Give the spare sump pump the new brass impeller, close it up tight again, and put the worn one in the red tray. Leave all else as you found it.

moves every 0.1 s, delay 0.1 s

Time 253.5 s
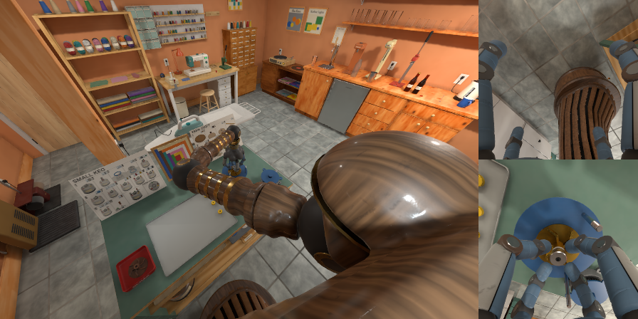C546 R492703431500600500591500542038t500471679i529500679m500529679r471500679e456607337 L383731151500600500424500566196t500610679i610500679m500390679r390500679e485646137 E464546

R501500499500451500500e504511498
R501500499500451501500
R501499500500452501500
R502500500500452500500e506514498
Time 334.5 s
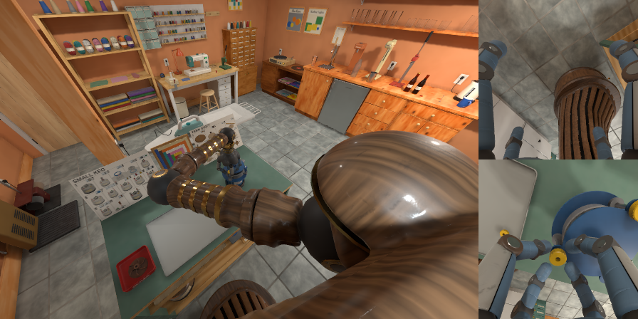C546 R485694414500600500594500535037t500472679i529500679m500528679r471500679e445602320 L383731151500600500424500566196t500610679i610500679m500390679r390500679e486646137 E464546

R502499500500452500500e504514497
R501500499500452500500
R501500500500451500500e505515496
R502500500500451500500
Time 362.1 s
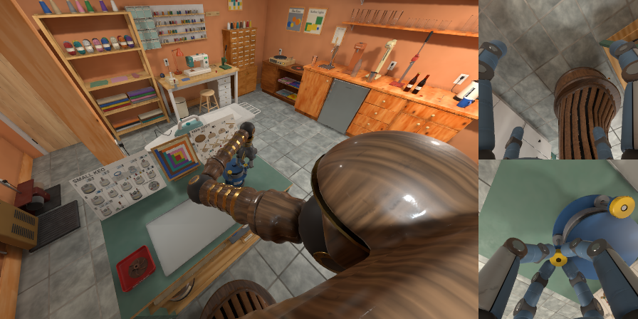C546 R510695427500600500458500591021t500480677i520499678m501521677r480500677e465625334 L383731151500600500424500566196t500610679i610500679m500390679r390500679e485646137 E464546

R501499501500549500500
R502499500500548500500e493481506
R502499500500548500500
R502499500500549500500
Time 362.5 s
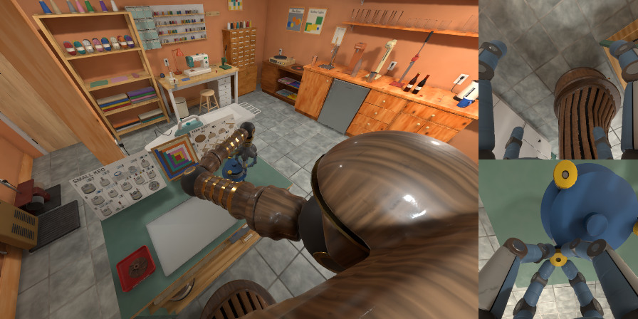C546 R510695427499600500531500595021t500480677i520499678m501521677r479499677e461617336 L383731151500600500424500566196t500610679i610500679m500390679r390500679e485646137 E464546

R502499500500549500500e495483507
R502499500500549500500
R502499500500549500500
R502498500500549500500e497484506
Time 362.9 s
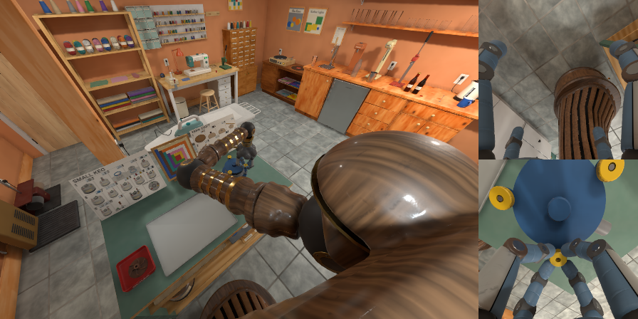C546 R510695427500600500588500548021t500480677i520499678m500521677r479499677e459609339 L383731151500600500425500566196t500610679i610500679m500390679r390500679e485646137 E464546

R501498500500549500500
R501499500500549500500
R501498500500549500500e498486506
R501498499500548500500i490500495r511500494
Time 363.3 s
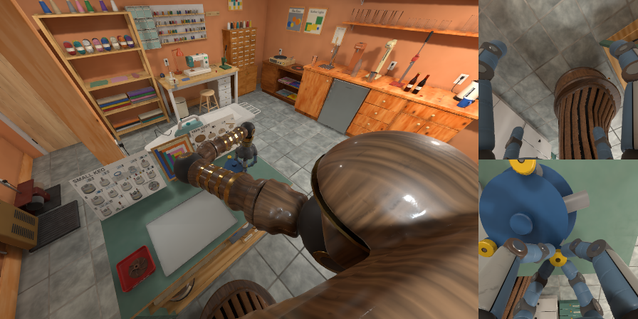C546 R510695427499600500597501475021t500480677i520500678m500521677r479499678e458603340 L383731151500600500424500566196t500610679i610500679m500390679r390500679e485646137 E464546

R501499499500548500500e499486506
R501499499500549500500
R501498499500548500500
R501498499500547500500t500507496i492500496m500492496r508499496e500489505
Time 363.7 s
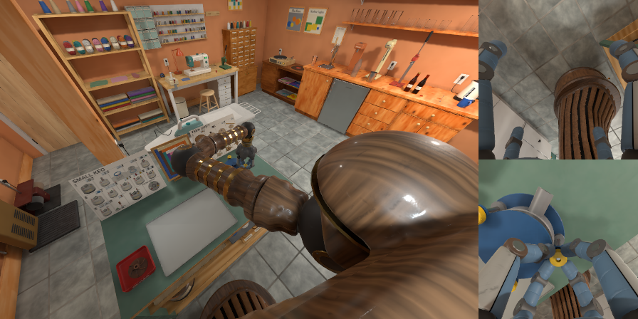C546 R510695427499600500555501416021t500480677i520499678m500521677r479500677e457597342 L383731151500600500424500566196t500610679i610500679m500390679r390500679e485646137 E464546

R501498500500547500500t500503499i497500499m500497499r503500499
R501498500500546500500t500499500i501500500m500501500r499500500
R501498499500521500500i501500500m500501500r499500500
R501499499500484500500t500498499i502500499m500501499r498499499e501501501
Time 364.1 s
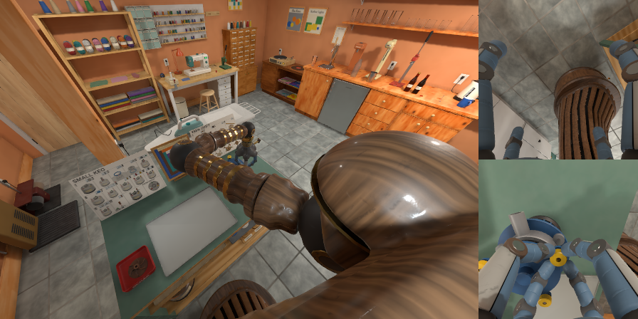C546 R510694427500600500492500400024t500479678i521499679m501522678r478500678e456593344 L383731151500600500424500566196t500610679i610500679m500390679r390500679e485646137 E464546

R501499500500460500500t500498499i502500499m500502499r498500499
R501500500500453500500t500496500i504500500m500503500r497500500
R501500499500453500500i503500500m500503500e500511495
R501500499500452500500t500498500
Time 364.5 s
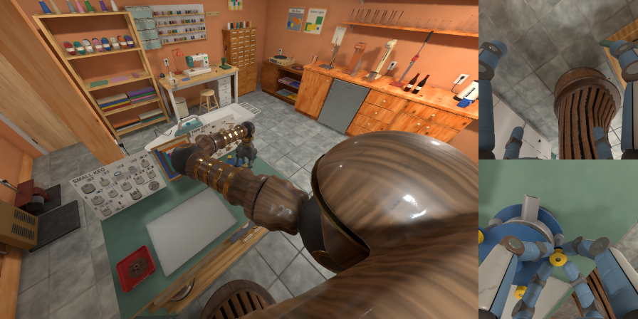C546 R510694427500600500547500412030t500476677i524499678m500525677r475500677e457595343 L383731151500600500424500566196t500610679i610500679m500390679r390500679e485646137 E464546

R501500499500451500500t500498501i503500501m500502501r498500501e501510497
R501500499500451500500t500498501m500502501r497500501
R501499500500452500500t500498501i503500501
R501500500500452500500t500498501m500502501e503513497
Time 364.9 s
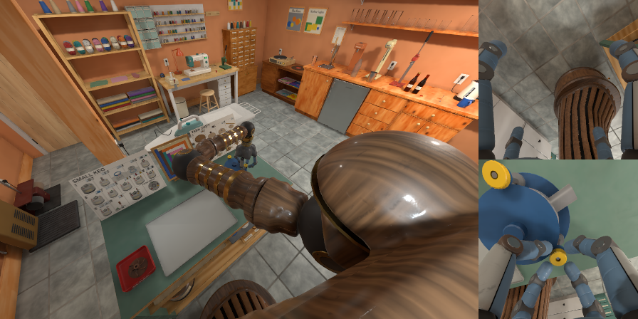C546 R510694427500600500595500467035t500473678i527499679m500527678r473500678e457600341 L383731151500600500425500566196t500610679i610500679m500390679r390500679e485646137 E464546

R501500500500451501500
R501499499500451501500
R501500499500451500500e504513497
R501500499500451500500
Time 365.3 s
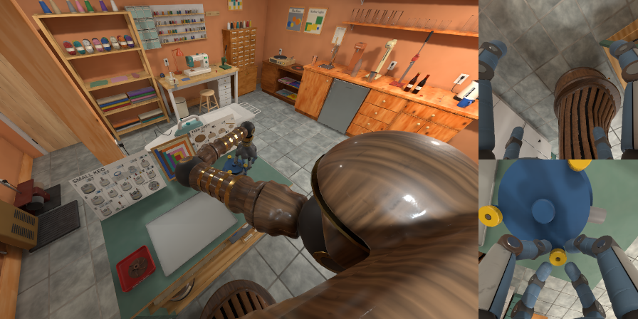C546 R510694427500600500591500540037t500472679i528499679m500529679r472500678e458607339 L383731151500600500424500566196t500610679i610500679m500390679r390500679e485646137 E464546

R501499500500452500500
R502500500500452500500e506516496
R501500500500451500500
R501500499500451500500
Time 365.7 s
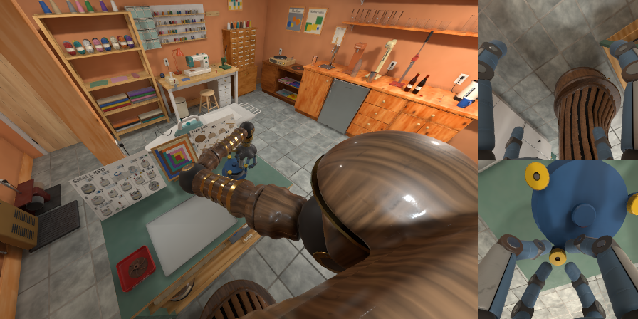C546 R510694428500600500540500592037t500472679i528499679m500529679r472500678e460613337 L383731151500600500424500566196t500610679i610500679m500390679r390500679e485646137 E464546

R501500499500452501500e507516497
R501499500500452501500
R501499500500451500500e509516497
R502500499500449500500
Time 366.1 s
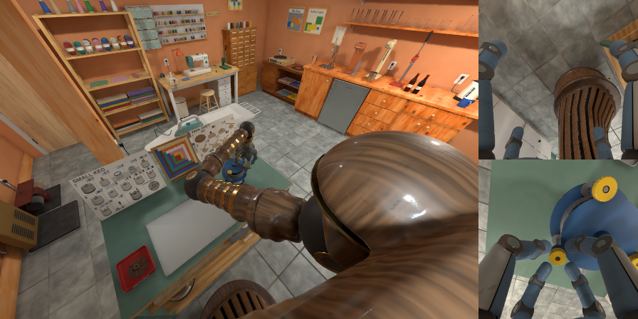C546 R510694428500600500467500594037t500472679i529499679m500529679r472500678e463621335 L383731151500600500425500566196t500610679i610500679m500390679r390500679e485646137 E464546

R501500499500449500500e511519496
R502500499500449500500
R501499500500449500500e513518497
R502500500500449500500
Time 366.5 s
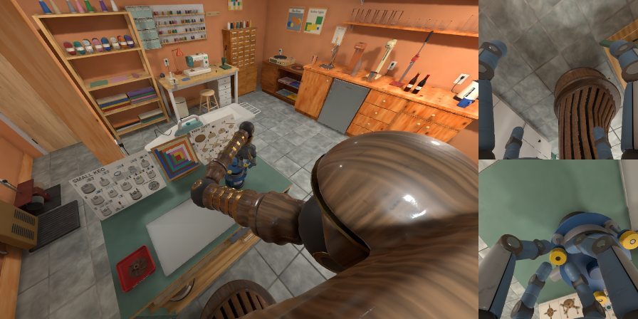C546 R510694427501600500410501543037t500472679i529499679m500529679r472500678e468630332 L383731151500600500425500566196t500610679i610500679m500390679r390500679e485646137 E464546

R501500499500449501500e515518497
R501500499500449501500
R501500500500449500500t500504500i496501500m500496500r503500500e517517497
R501500499500448500500t500509500i490501500m500490500r509500500
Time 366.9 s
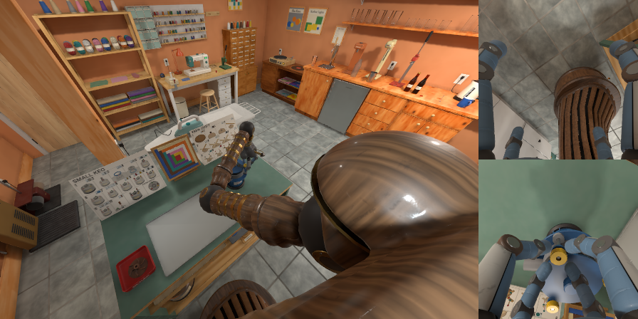C546 R510694428500600500406501467037t500472679i528499679m500529679r472500678e475638331 L383731151500600500424500566196t500610679i610500679m500390679r390500679e485646137 E464546

R501500499500454501500t500501500i497500499m500497499r502500500e516515498
R501500499500474501500t500505498i492500496m500492496r507500497
Rt500503500i496500500m500496500r503500500
Ri500500501m500500501
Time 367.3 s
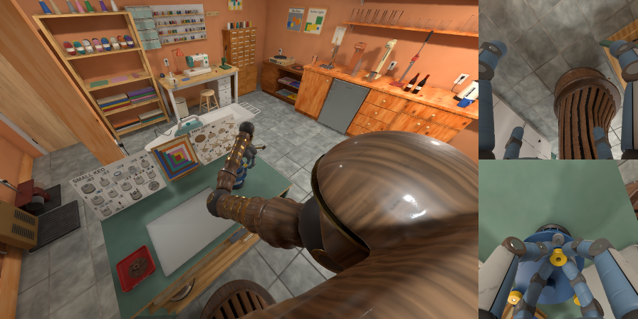C546 R510694427500600500436500423025t500478678i522500678m500522678r478500677e481644330 L383731151500600500425500566196t500610679i610500679m500390679r390500679e485646137 E464546

Rt500499500m500501500r499500500
R501500500500507500500t500502498i494500496m500494496r505501497
R501500500500527500500t500506496i488500493m500488494r510501494
R501500499500545500500t500505497i491500495m499491496r508500496e483484503
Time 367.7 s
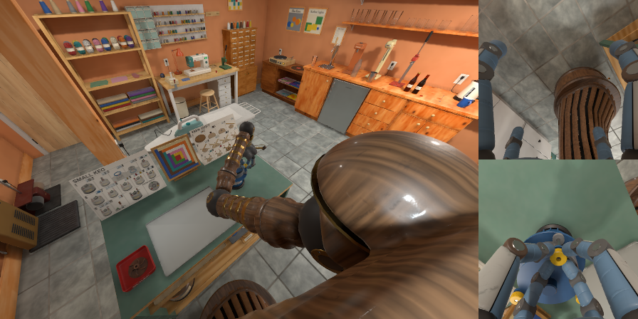C546 R510694428500600500428500430023t500479678i521500678m501522678r479500678e481644330 L383731151500600500424500566196t500610679i610500679m500390679r390500679e485646137 E464546

R501499499500552500500t500505497i491501495m499491495r508499495
R501499500500552500500t500506497i490501494m499489494r510499495e482480504
R501499500500551500500t500507496i488501494m499489494r511500494
R501499500500551499500e484479504
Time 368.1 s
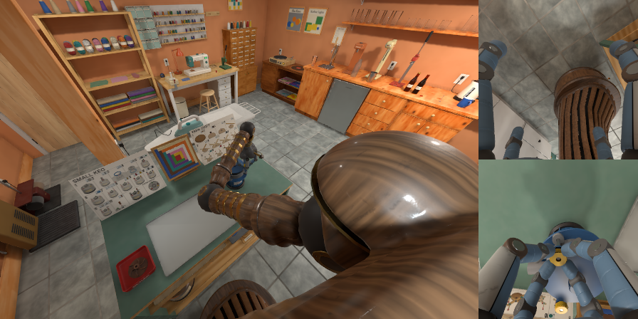C546 R510695427500600500400500500021t500480677i521499678m501520677r480500677e473636331 L383731151500600500425500566196t500610679i610500679m500390679r390500679e485646137 E464546

R501499500500551499500i488502494r510499495
R501498500500551500500e486479505
R501498500500551500500
R501499500500551500500e489480506
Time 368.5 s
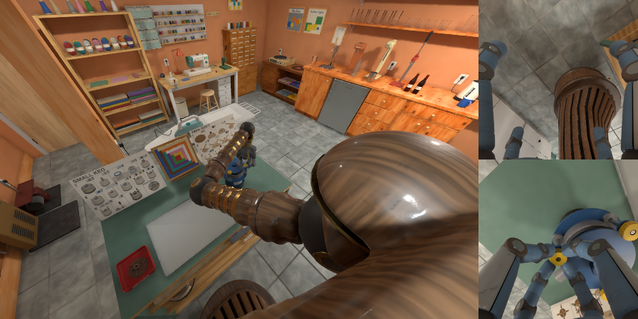C546 R510695427500600500429500571021t500480677i521499678m501520677r480500677e467628333 L383731151500600500424500566196t500610679i610500679m500390679r390500679e485646137 E464546

R501499500500550500500
R501499500500550500500e491480506
R501499500500549500500
R501499500500549500500
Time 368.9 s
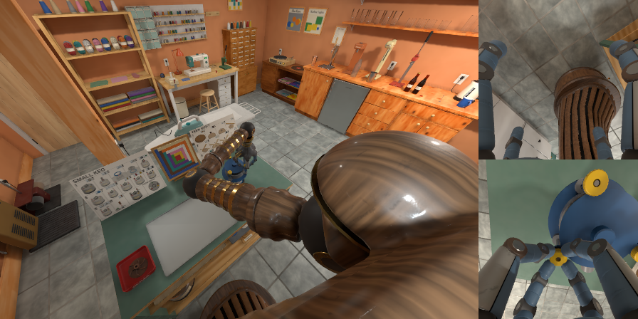C546 R510695427500600500499500600021t500479677i520499678m501520677r480500677e462619335 L383731151500600500424500566196t500610679i610500679m500390679r390500679e485646137 E464546

R501499500500549500500e493482506
R501499500500549500500
R501499500500548500500
R501499500500548500500e496483506
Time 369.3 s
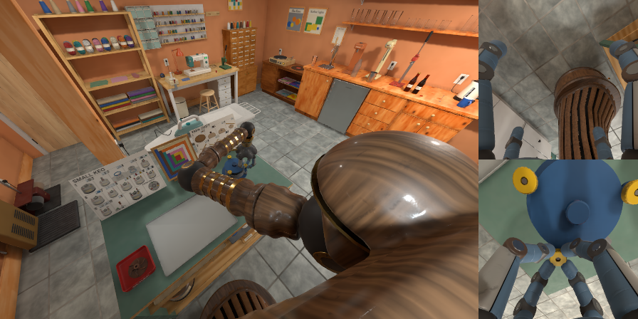C546 R510695427500600500567500574021t500480677i520499677m500520677r480500677e459611338 L383731151500600500425500566196t500610679i610500679m500390679r390500679e485646137 E464546

R501499500500549500500
R501499500500549500500
R501498500500549500500r511500494e497485505
R501499500500549500500
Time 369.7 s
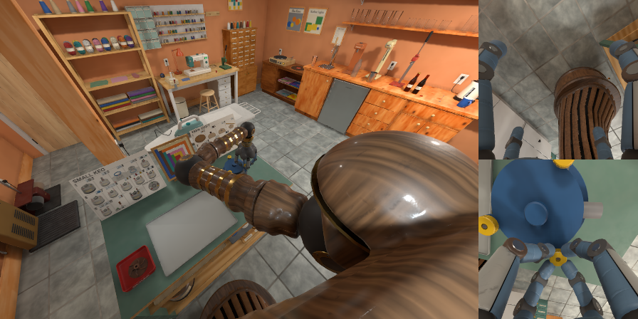C546 R510695427500600500600500509021t500480677i520500677m500520677r480499677e458605340 L383731151500600500424500566196t500610679i610500679m500390679r390500679e485646137 E464546

R501499500500549500500
R501499500500549500500e498486504
R501499500500549500500
R501499500500548500500
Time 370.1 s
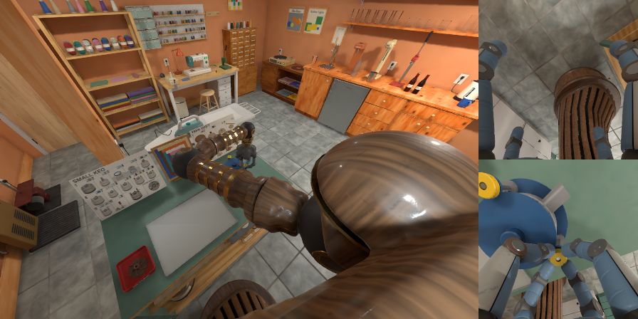C546 R510695427500600500579500439021t500480677i520500677m500520677r480500677e457599342 L383731151500600500424500566196t500610679i610500679m500390679r390500679e485646137 E464546

R501498500500547500500e499488504
R501499500500547500500t500504498i493501496m500492496r508499496
R501499500500547500500t500501499i498500499m500498499r502500499e499488503
R501499499500544499500t500499500i501500500m500501500r499500500
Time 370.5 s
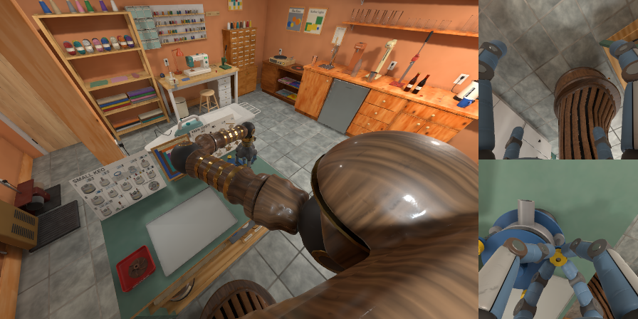C546 R510695427499600500518500402022t500480677i520500677m500521677r480500677e457594344 L383731151500600500424500566196t500610679i610500679m500390679r390500679e485646137 E464546

R501499499500514499500t500498500i501500500r498500500
R501499500500477500500t500498500i502500500m500502500r498500500e501504500
R501499500500458500500t500498500i502500500m500502500r498500500
R501499499500453500500t500497500i503500500m500503500r497500500
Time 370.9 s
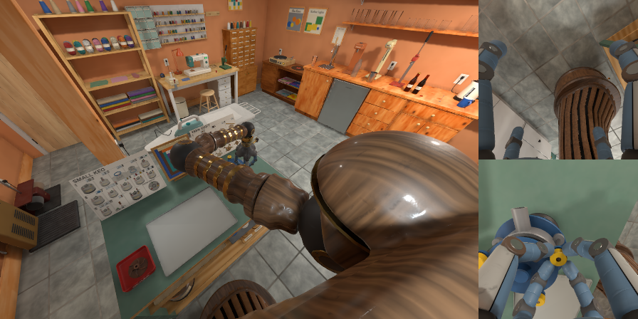C546 R510695428500600500516500401027t500477677i523500678m500523678r477500678e457593344 L383731151500600500424500566196t500610679i610500679m500390679r390500679e485646137 E464546

R501500499500452500500t500498500m500502499e501510497
R501500499500452501500t500498500i503500500r498500500
R501500500500452501500t500498501m500502501r498500501
R502500499500451500500t500497501i503500500m500503501r497500501e502513497
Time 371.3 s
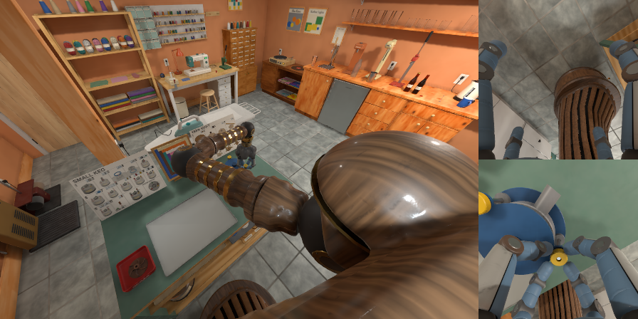C546 R510695427500600500578500438032t500475677i526500678m500526677r475500677e457597342 L383731151500600500424500566196t500610679i610500679m500390679r390500679e485646137 E464546

R501499500500451500500i502500501
R501500499500452500500t500498501i502500501m500502501
R501500499500452500500e503512497
R502500499500451500500
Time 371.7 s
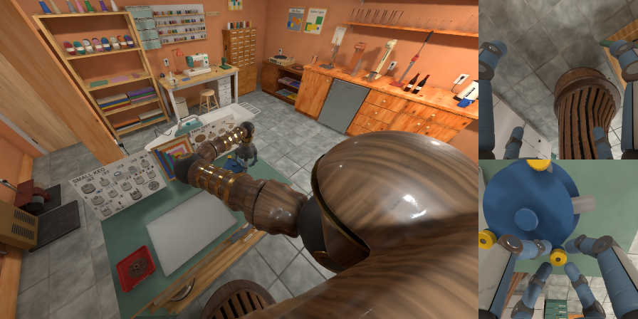C546 R510695427500600500600500507037t500472679i528500679m500529679r472500678e457603340 L383731151500600500424500566196t500610679i610500679m500390679r390500679e485646137 E464546

R501499500500451501500
R501500500500451501500e505515497
R501500500500451500500
R502500499500452500500e505515496
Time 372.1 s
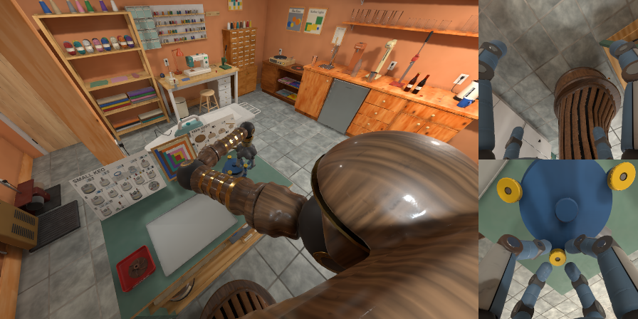C546 R510695428500600500568500574038t500471679i528500679m500529679r472500678e459610338 L383731151500600500424500566196t500610679i610500679m500390679r390500679e485646137 E464546

R501500499500452500500
R501499500500451500500e506515496
R501500500500451500500
R501500499499451500500
